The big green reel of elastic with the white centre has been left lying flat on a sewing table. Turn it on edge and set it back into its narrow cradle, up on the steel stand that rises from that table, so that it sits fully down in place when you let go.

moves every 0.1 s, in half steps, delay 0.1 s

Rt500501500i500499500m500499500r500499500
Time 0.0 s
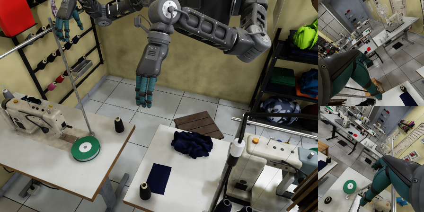C544 R405610482500600501466500406096t515488623i521606624m504606625r487607622e419624568 L492605377500600500534500594096t515512623i521394624m504394625r487393622e580595423

R515500495t500512501i500488501m500488500r500488500 L511508502
R537500486t500512501i500486501 L527520503
R555520480499504494500t500514501i500487500m500488500r500489500 L547534501
R562552480499512487500t500513500i500488500m500488500r500488500 L562544503503498499500
R563580483499518478500t500511500i500495500m500488500r500488500 L573550508
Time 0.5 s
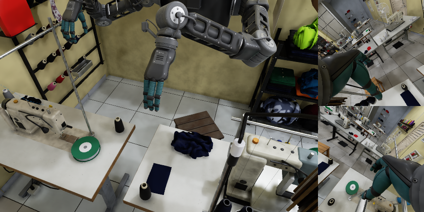C544 R414613479502600500464501407073t515503625i521589625m504592625r488593622e418624568 L499610377500600500534500594096t515512623i521394624m504394625r487393622e586599422

R556592483500522474500t500505500i500495500m500495500r500496500 L577550513503500499500
R550594484498526473500t500499500i500499500r500496500 L578548516503500499500
R547592485498526473500t500508500i500494500m500498500 L577546517504498498500
R547588482496526472500t500499500i500499500m500499500 L578542518504498498500
R546584479496526472500t500510499i500494499m500496499 L577540520506498499500e580524515
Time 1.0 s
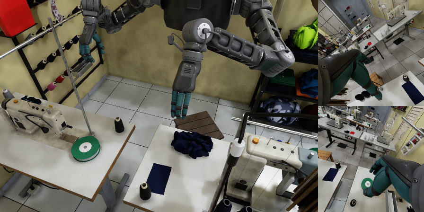C544 R430639474528596494444512418053t515514625i521581625m504583625r488582622e431640572 L521624381501600502532498595096t515512623i521394624m504394625r487393622e610612423

R546580479498526473500t500499500i500501500m500498500 L578538523e583518519
R544574478498524473500i500501500 L578536526504498498500
R544570475498524473500t500496500 L579534528506498499500
R544566475498526473500 L581530529506498499500
R545562474496526472500 L581528529506498499500
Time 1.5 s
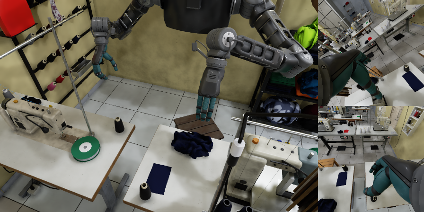C544 R442656468547587485432525431053t515513624i521581625m504581625r488582622e441648574 L540633388501600505531495595096t515512623i521394624m504394625r487393622e628616428

R543558473498526470500 L580526531506498499500
R541554472499526471500 L580526531506498499500
R542550470498526473500 L581524529506498499500
R544546468498526473500 L583524529507496497500
R542542467498526473500 L583524529507496497500
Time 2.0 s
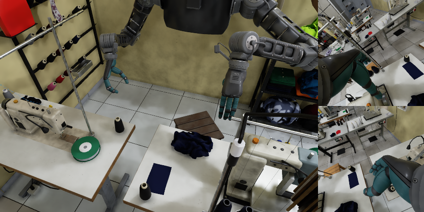C544 R454670460563572470426543448054t515512624i521581625m504581625r488582622e455657572 L562639396502600510529490595096t515512623i521394624m504394625r487393622e650616440

R538538465498526473500 L582526523508496498500
R541536464496526472500 L584530517508496498500
R542532463498526473500 L582534504508496498500
R541530462498526473500 L580540493508496498500
R537524460498526473500e534512484 L570544478508496498500
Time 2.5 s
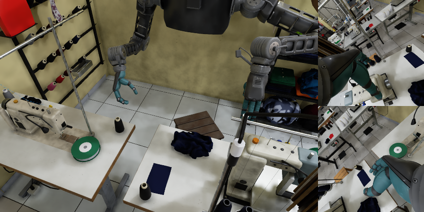C544 R466679448570552451430563466054t515512624i521581625m504581625r488582622e473665565 L586649400504598517525482595096t515512623i521394624m504394625r487393622e671602458

R540522459498526473500e517508487 L563550464508494498500
R534518460497524475500e513506487 L548550454507496500500
R531514465498520477500e509504489 L534546453506498499500
R524510473499516483500e501502491 L520536461504498498500
R516506479499512487500e497502493 L512526470
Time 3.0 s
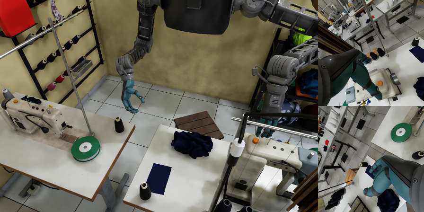C544 R475683438569535436440576477054t515512624i521581625m504581625r488582622e476666562 L597661390505597524522476595096t515512623i521394624m504394625r487393622e672602459

R510506488500508493500e498502496 L507516481
hold
hold
hold
hold
B500500498
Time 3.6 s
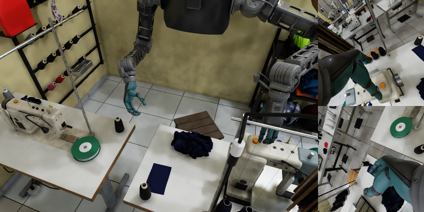C544 R476684436567533434441578479054t515512624i521581625m504581625r488582622e476667561 L598663387505597524522476595096t515512623i521394624m504394625r487393622e671604458

B500500493
B500500485
B500500477
B500500470
B500500463
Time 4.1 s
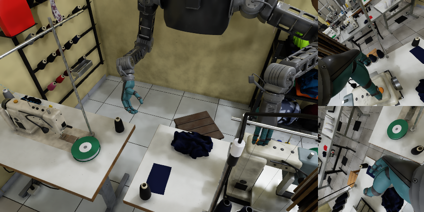C544 R472684440564533431440578482054t515512624i521581625m504581625r488582622e477667564 L591663385506597523526476593096t515512623i521394624m504394625r487393622e668604453

B500500456
B500501449
B500501443
B500500437
B500500432
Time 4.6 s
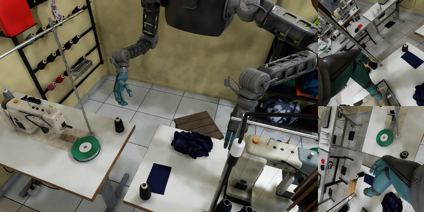C544 R455684458548533419438578495054t515512624i521581625m504581625r488582622e486667579 L560663379511597522545476586096t515512623i521394624m504394625r487393622e648604429

B500500428
L501500498 B500501425
B500501421
B499500418
B499500416
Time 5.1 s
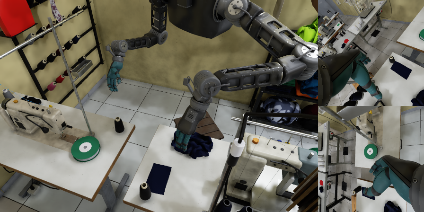C544 R438684487524533409439578513054t515512624i521581625m504581625r488582622e502667595 L517662382517597518567476570096t515512623i521394624m504394625r487393622e616604405

B500501415
B500501414
B500500414
B500500415
B500500417
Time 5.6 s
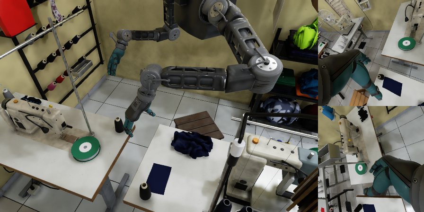C544 R430684521497533406445578529054t515512624i521581625m504581625r488582622e520667605 L476663398521597512584475548096t515512623i521394624m504394625r487393622e582604392

R501500498 B500500419
B500500422
B500500425
B500500429
B499500434
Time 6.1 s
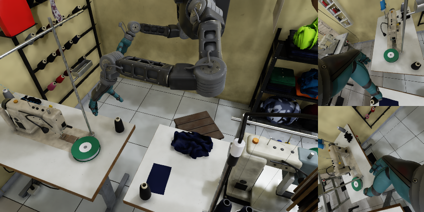C544 R432684555470533411456578544054t515512624i521581625m504581625r488582622e543667610 L441663424524597506595475522096t515512623i521394624m504394625r487393622e540604389

B499500439
B500500445
B500500451
B500500457
B500500464
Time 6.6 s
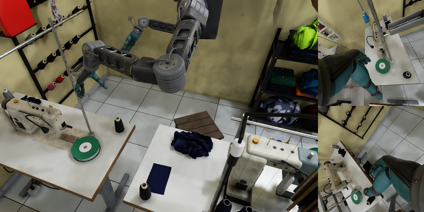C544 R441684581451533420467578553054t515512624i521581625m504581625r488582622e563667609 L420663451524597500597476500096t515512623i521394624m504394625r487393622e505604396

B500500472
B500500479
B500500486
hold
hold
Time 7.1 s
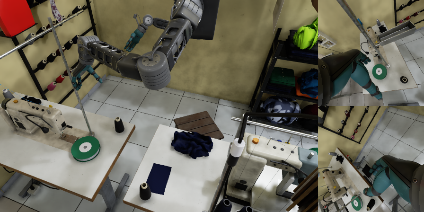C544 R444684588445533423471578555054t515512624i521581625m504581625r488582622e568667608 L415663460524597499597476493096t515512623i521394624m504394625r487393622e496604399

hold
hold
hold
R500502500 L500502500
R500508500e500508500 L500508500e500508500
R500516500e500518500 L500516500e500518500
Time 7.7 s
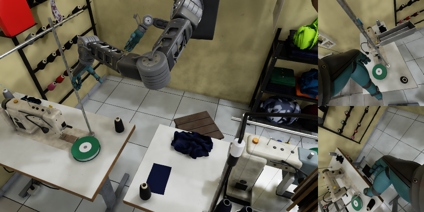C544 R444684588445533423470578555054t515512624i521581625m504581625r488582622e568667608 L415663460524597499597476493096t515512623i521394624m504394625r487393622e496604399

R500526500e500528500 L500526500e500528500
R500534500e500536500 L500534500e500534500
R500542500e500542500 L500544500e500542500
R500550500e501544498 L500550500e500546500
R500554500e503542499 L500554500e500546500
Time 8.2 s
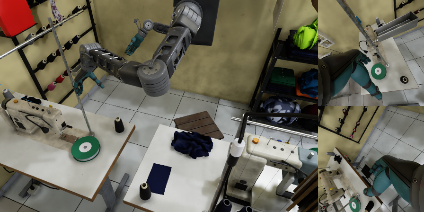C544 R444694588445533423470578555054t515512624i521581625m504581625r488582622e568677608 L415673460524597499597476493096t515512623i521394624m504394625r487393622e496614399

R500550500e503542499 L500548500e500544500
R500542500e500542500 L500542500e500542500
R500540500e500542500 L500540500e500542500
R500542500e500542500 L500542500e500542500
R500542500e500542500 L500542500e500542500
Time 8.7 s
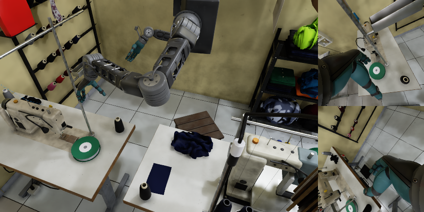C544 R444707588445533423470578555054t515512624i521581625m504581625r488582622e568688608 L415686460524597499597476493096t515512623i521394624m504394625r487393622e496626399

R500542500e500542500 L500542500e500542500
R500540500e500542500 L500540500e500542500
R500542500e500542500 L500542500e500542500
R500542500e500542500 L500542500e500542500
R500544500e500542500 L500544500e500542500
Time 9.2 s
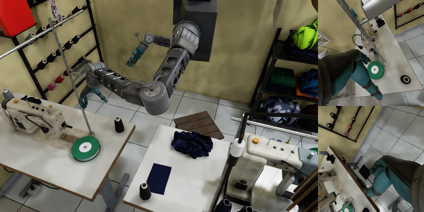C544 R444718588445533423470578555054t515512624i521581625m504581625r488582622e568699608 L415697460524597499597476493096t515512623i521394624m504394625r487393622e496637399

R500540500e500542500 L500540500e500542500
R500542500e500542500 L500540500e500542500
R500540500e500542500 L500540500e500540500
R500540500e500542500 L500542500e500540500
R500540500e500542500 L500540500e500542500
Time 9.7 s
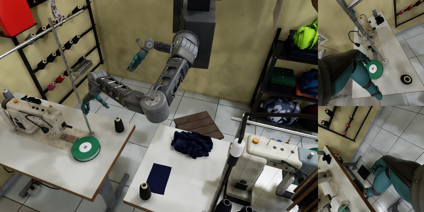C544 R444728588445533423470578555054t515512624i521581625m504581625r488582622e568708608 L415707460524597499597476493096t515512623i521394624m504394625r487393622e496646399

R500544500e500542500 L500542500e500542500
R500542500e500542500 L500542500e500542500
R500542500e500542500 L501542498e500542500
R500542500e500542500 L501542498e500542500
R500542500e500542500 L500542500e500542500
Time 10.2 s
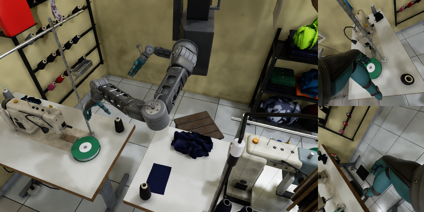C544 R444740588445533423470578555054t515512624i521581625m504581625r488582622e568721608 L415719460524597499597476493096t515512623i521394624m504394625r487393622e496659399

R500540500e500542500 L500540500e500542500
R500534500e499542502 L500534500e500540500
R500524500e496538502 L500526500e500534500
R499516502e497526501 L500516500e500522500
hold
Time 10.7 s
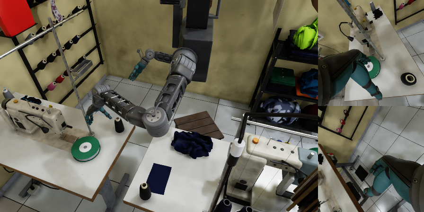C544 R444748588445533423471578555054t515512624i521581625m504581625r488582622e568731608 L415727460524597499597476493096t515512623i521394624m504394625r487393622e496669399

hold
hold
R501502498
hold
L497504498
L482516491
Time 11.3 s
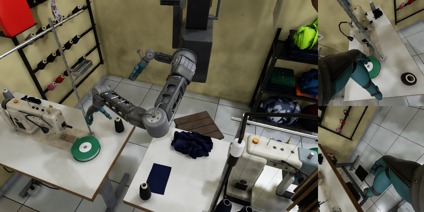C544 R444748588445533423470578555054t515512624i521581625m504581625r488582622e568731608 L415727460524597499597476493096t515512623i521394624m504394625r487393622e496669399

L463532484499498497500
L442546476500498496500
L424556471500498496500
L417562471498498496500
L413564476498498496500
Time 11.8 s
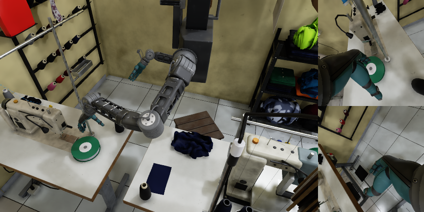C544 R444748588445533423471578555054t515512624i521581625m504581625r488582622e568731608 L399739453528596499596472495096t515512623i521394624m504394625r487393622e487680407

L411562480499498497500
L413560481498498499500
L422554484
L435546487497498501500
L450534490
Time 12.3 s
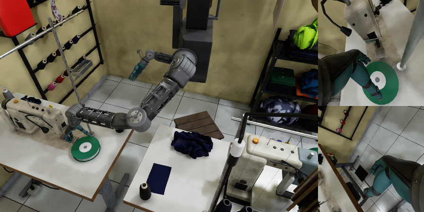C544 R444748588445533423471578555054t515512624i521581625m504581625r488582622e568731608 L380753449531595499595469496096t515512623i521394624m504394625r487393622e475688422

L462522493
L479512496500500500500
L494504499500500500500
hold
hold
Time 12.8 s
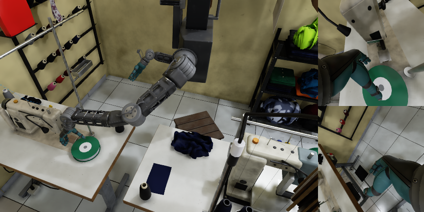C544 R444748588445533423470578555054t515512624i521581625m504581625r488582622e568731608 L373757448531595499595469497096t515512623i521394624m504394625r487393622e468690431

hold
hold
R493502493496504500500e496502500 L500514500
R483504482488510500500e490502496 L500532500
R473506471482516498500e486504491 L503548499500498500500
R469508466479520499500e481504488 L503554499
